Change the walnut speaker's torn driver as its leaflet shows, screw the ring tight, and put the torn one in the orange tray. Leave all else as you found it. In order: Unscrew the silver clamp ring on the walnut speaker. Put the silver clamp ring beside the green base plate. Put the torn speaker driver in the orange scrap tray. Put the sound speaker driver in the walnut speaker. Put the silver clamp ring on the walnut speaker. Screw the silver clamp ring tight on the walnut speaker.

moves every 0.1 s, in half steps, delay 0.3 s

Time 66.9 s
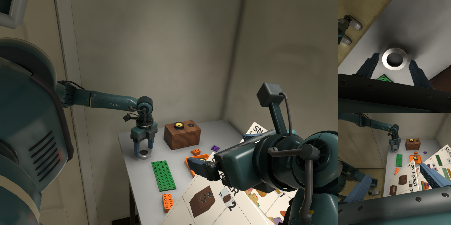C528 R524565336470552580589484544110e509584242 L481662458500600500564500577070e407596451

hold
L500500500500500500460
L500500500500500500460
L500500500500500500460
L500500500500500500460
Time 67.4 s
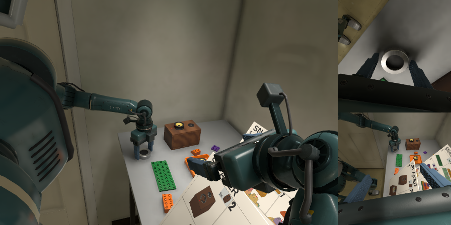C528 R524565336470552580589484544110e509584242 L481664458500600500564500577065e407596450

L500500500500500500490
L500500500500500500490
L500500500500500500490
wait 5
L501486502
L502468503500498500500
L509446506500492500500
L515432511500484500500
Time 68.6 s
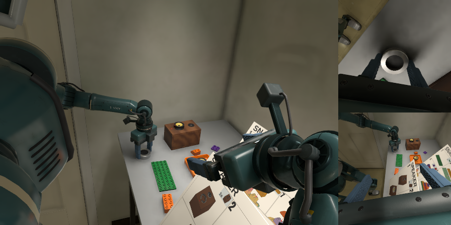C528 R524565336470552580589484544110e509584242 L481663458500600500564500577057e407596450

L526418516498474501500
L533410523498466501500
L540406526500462500500
L544410528500460500500
L551424535501458502500
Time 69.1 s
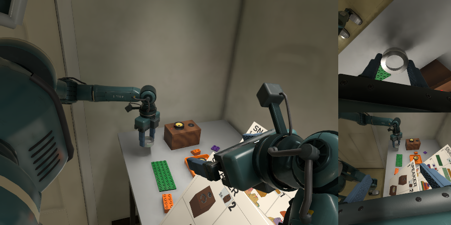C528 R524565336470552580589484544110e509584242 L486644461500600500549500587057e411592453

L561444543501458502500
L573470549500458500500
L579494555500458500500
L576514554501462502500
L571526550503466501500
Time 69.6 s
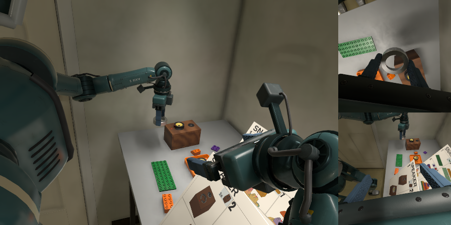C528 R524565336470552580589484544110e509584242 L501626472500600499513501599057e430588452

L557534541504474499500
L539538529503482498500
L521534517502490499500
L508526509
L502516503
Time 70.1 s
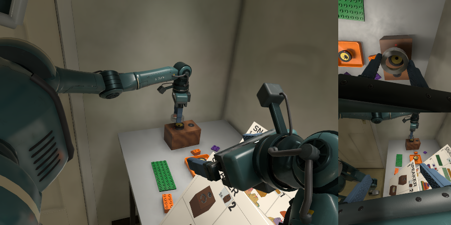C528 R524565336470552580589484544110e509584242 L517632483499600499485501599057e453579444

hold
hold
hold
L500502500502490499500
L501506502502482499500
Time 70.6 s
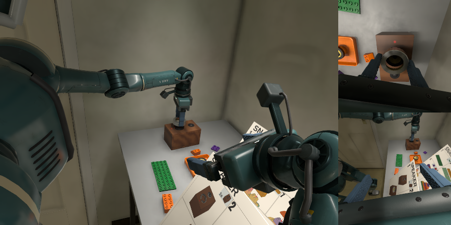C528 R524565336470552580589484544110e509584242 L518636484500600500483500599057e456578442

L499510503500480500500
L501512502500482500500
L501514502502488499500
L500516500
L499514498
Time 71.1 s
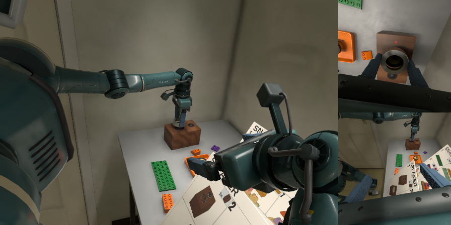C528 R524565336470552580589484544110e509584242 L519638485500600500470500595057e457579442

L499512498
hold
hold
hold
L500506500498546501500
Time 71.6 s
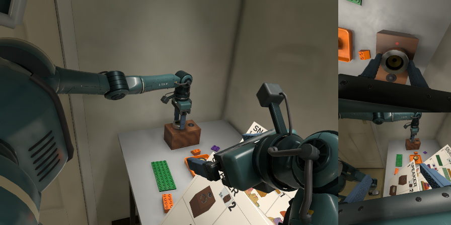C528 R524565335470552580589484544110e509584242 L519640485501600501468500595057e457579441

L500506500498592501500
L500506500498614501500
L500506500498616501500
L500506500498616501500
L500506500498616501500
L500506500498616501500
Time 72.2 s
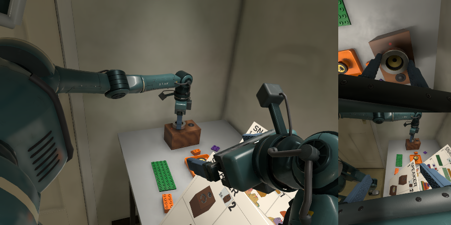C528 R523565335470552580589484544110e509584242 L519640485500600501530499595057e457578442

L500506500498616501500
L500506500498616501500
L500506500498616501500
L500506500498616501500
L500506500498616501500
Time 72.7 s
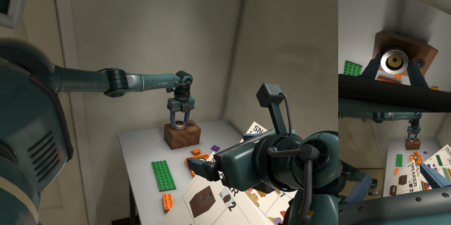C528 R523565335470552580589484544110e509584242 L519640485500600501597499522057e456577442

L500506500498614501500
L500506500498614501500
L500506500498616501500e504504495
L500506500498616501500
L500506500498616501500
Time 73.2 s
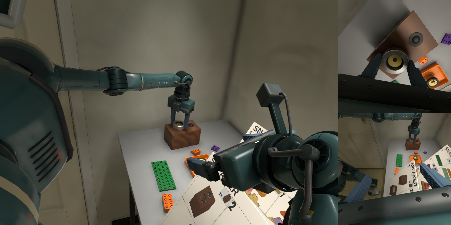C528 R523565335470552580589484544110e509584242 L519640485500600501569500428057e456576443

L500506500497616499500
L500506500497616499500
L500506500497616499500
L500506500497616499500
L500504500498616501500
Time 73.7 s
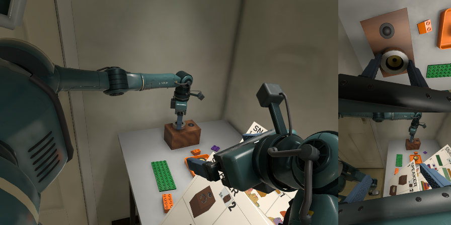C528 R523565335470552580589484544110e509584242 L519640485500600501472501404057e456577443

L500504500498616501500
L500504500498616501500
L500504500498614501500
L500504500498616501500
L500504500498616501500
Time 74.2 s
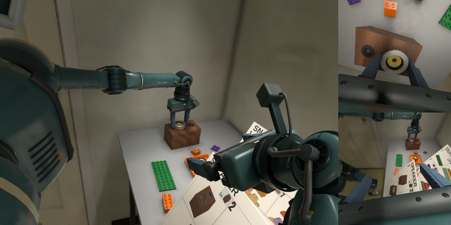C528 R523565335470552580589484544110e509584242 L519640485501600501403501476057e455576444

L500504500498608501500
L500504500499570503500
hold
L500504500500506500500
hold
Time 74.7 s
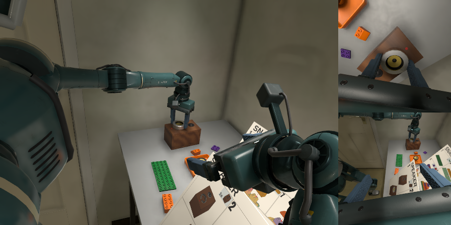C528 R523565335470552580589484544110e509584242 L519641485501600500426500567057e456575444

hold
L500500500
hold
hold
hold
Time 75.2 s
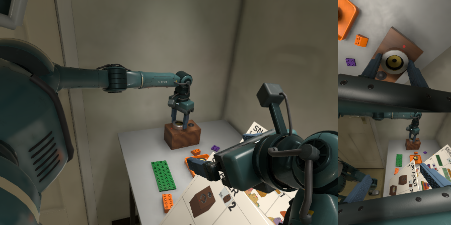C528 R524565335470552580589484544110e509584242 L519641485501600500430500571057e456575444

L500500500500500500513
hold
hold
hold
L500500500500498500500
L500502500501462502500
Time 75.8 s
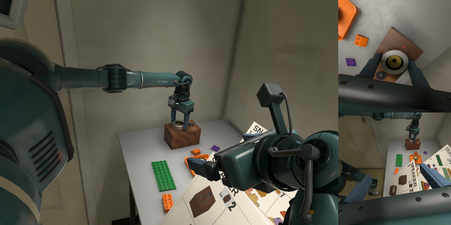C528 R524565336470552580589484544110e509584242 L519641485501600500430500571070e455575444

L500502500501418502500
L500500500500394500500
L498500501500388500500
L498500501500386500500
L502498499500386500500
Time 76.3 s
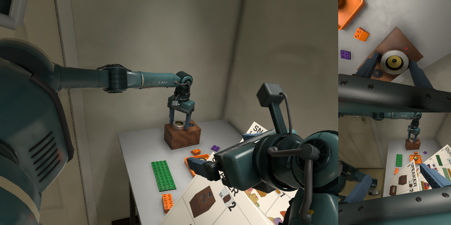C528 R524565336470552580589484544110e509584242 L519641484500600501408500540070e456575444

L500498500500386500500
L500498500501386502500
L498500501501388502500
L500500500502388499500
L500500500502388499500
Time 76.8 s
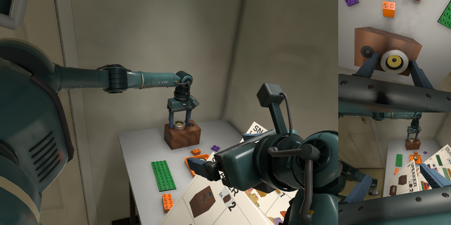C528 R524565336470552580589484544110e509584242 L518640485500600500419500441070e456575444

L500500500500386500500
L502500499500386500500
L502500499501388502500
L500500500501388502500
L500500500500386500500e502508496
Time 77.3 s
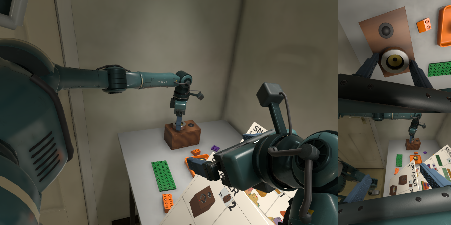C528 R524565336470552580589484544110e509584242 L518640485500600500509500400070e456576444

L498500501500386500500
L499502498501388502500
L500500500501388502500
L500500500501386502500
L500500500501386502500
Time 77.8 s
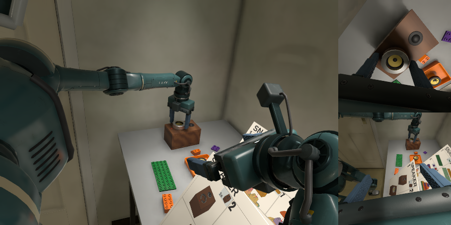C528 R524565336470552580589484544110e509584242 L518640485500600500590500457070e456577443

L502500499503386501500
L500500500502388499500
L498502501500388500500
L500500500500386500500
L502500499501386502500
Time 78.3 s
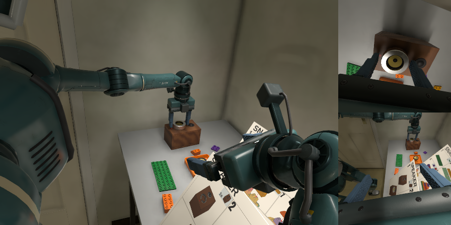C528 R524565336470552580589484544110e509584242 L519640484500600501583500555070e456578443

L499500498501388502500
L499500498500390500500
L498500501500424500500
L500500500500468500500
L502500499500494500500
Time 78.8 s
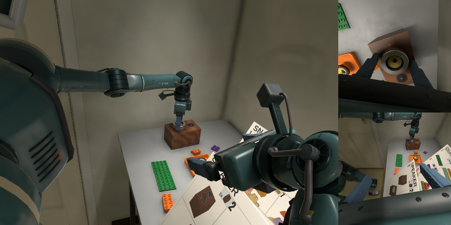C528 R524565336470552580589484544110e509584242 L519640484500600500496500600070e456578442

hold
hold
L500500500500500500460
L500500500500500500460
L500500500500500500460
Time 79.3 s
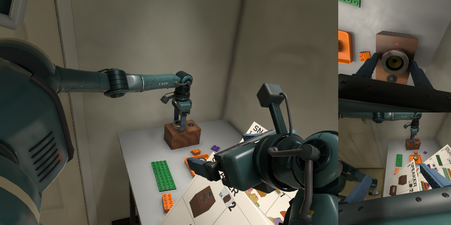C528 R524565336470552580589484544110e509584242 L518640484500600500471500596070e456578442

L500500500500500500490
L500500500500504500490
L500500500500538500490
L500502500500580500500
L500502500499606498500e499506498
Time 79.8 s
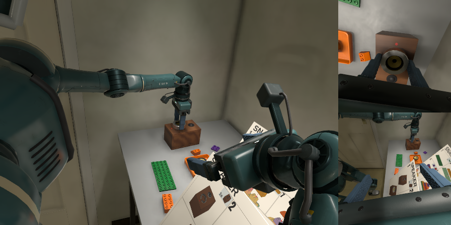C528 R524565336470552580589484544110e509584242 L518640485500600500472500596058e456578442

L500502500499614498500
L500504500500614500500
L500504500498614501500
L499504498498612501500
L499504498498614501500
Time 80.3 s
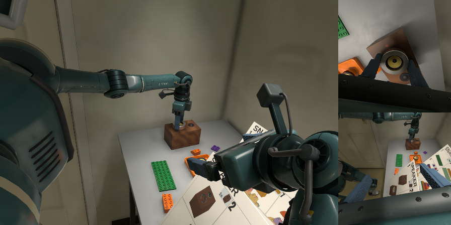C528 R524565336470552580589484544110e509584242 L518640485500600501549499587058e456578442

L499504498498614501500
L499504498498614501500
L499504498498614501500
L499504498498614501500
L499504498498614501500
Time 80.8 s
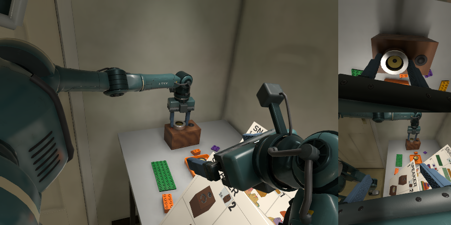C528 R524565335470552580589484544110e509584242 L519641485500600501600500503058e456577443

L497504499498614501500
L497504499498614501500
L497504499498614501500
L497504499498612501500
L497504499498614501500
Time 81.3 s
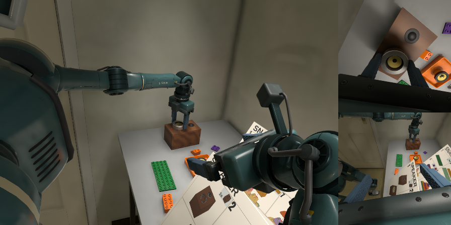C528 R524565335470552580589484544110e509584242 L519641485500600501553501415058e456576443

L497504499498614501500
L496504501498614501500
L497504502498614501500
L497502502498614501500
L497502502498612501500
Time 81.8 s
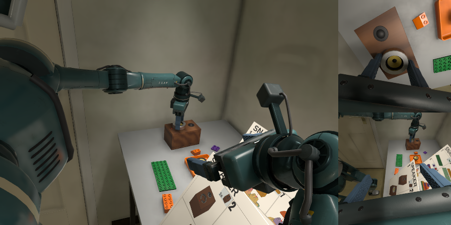C528 R524565335470552580589484544110e509584242 L519641484501600501454501411058e456576444

L498502501498614501500
L498502501498614501500
L498502501499612503500
L498502501501614502500
L499502503501612502500
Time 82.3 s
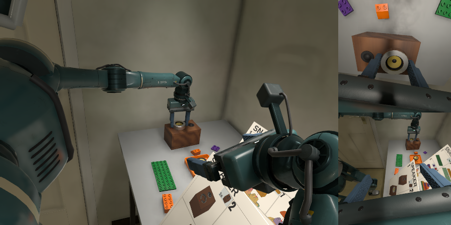C528 R524565335470552580589484544110e509584242 L519641484501600500400501495058e455575444

L501502502501578502500
hold
L501502502500506500500
hold
hold
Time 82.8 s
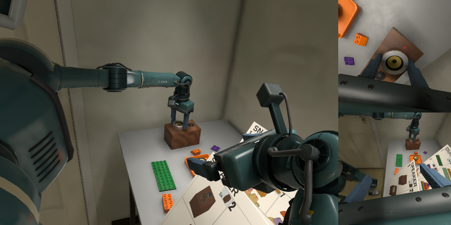C528 R524565335470552580589484544110e509584242 L518641484500600500431500572058e456574444

L500502500500500500500
hold
hold
hold
L500500500500500500500
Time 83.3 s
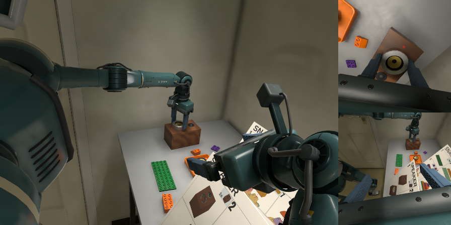C528 R524565336470552580589484544110e509584242 L518641484500600500432500573058e456574444

hold
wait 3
L500500500500500500512
hold
hold
hold
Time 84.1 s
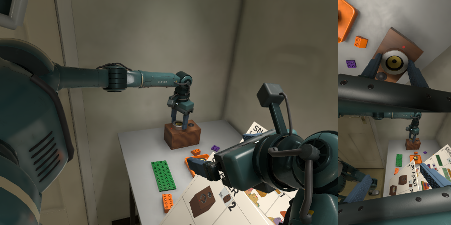C528 R524565336470552580589484544110e509584242 L518641484500600500432500573058e456574444

L500500500500478500500
L501500502501434502500
L501500502501400502500
L502500499500390500500
L500500500500386500500
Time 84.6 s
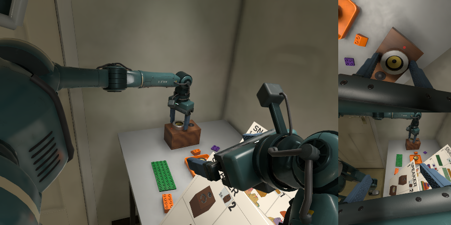C528 R524565336470552580589484544110e509584242 L518641485500600500418500557070e456574444

L498500501501386502500
L500498500503386501500
L500498500503386501500
L498500501500386500500
L500500500500386500500
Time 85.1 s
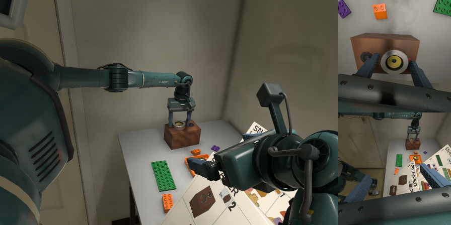C528 R524565336470552580589484544110e509584242 L519641484500600500409500459070e456574444

L500500500500386500500
L502500499500386500500
L500500500501386502500
L500500500501386502500
L500500500503388501500
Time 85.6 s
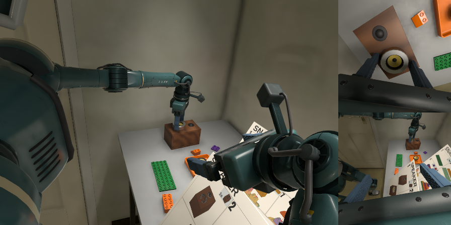C528 R524565336470552580589484544110e509584242 L518641485500600500489500401070e456575444

L498500501503388501500
L500500500500386500500
L500500500500386500500
L502500499501386502500
L500502500501386502500
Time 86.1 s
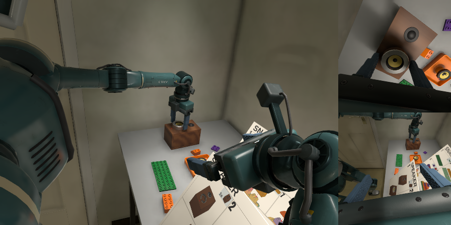C528 R524565336470552580589484544110e509584242 L518641485500600500580500440070e456575444

L500500500500388500500e501508497
L498500501500388500500
L499500498501386502500
L502500499501386502500
L502500499501386502500
